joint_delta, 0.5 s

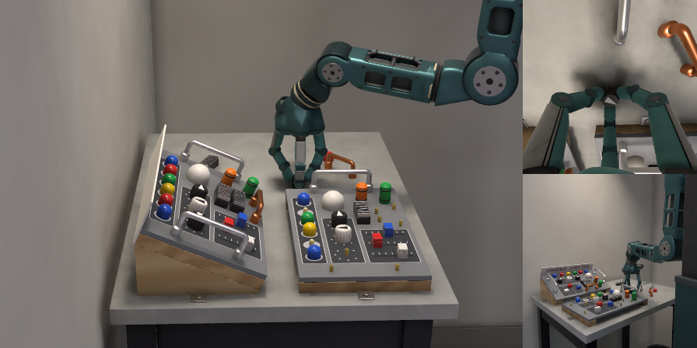R joints -7 -4 101 -10 -58 -164, 421 23 881, 0 0 -100, -99 13 0, 23, tips 0 -19 153, 18 10 153, -18 10 153. Torso joints 826. Base. Camera -84 1463 1546, 34 -85 -40, -93 -38 1

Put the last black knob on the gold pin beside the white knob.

R500500499500500500482t500516492i480488488m520488488 B500500500
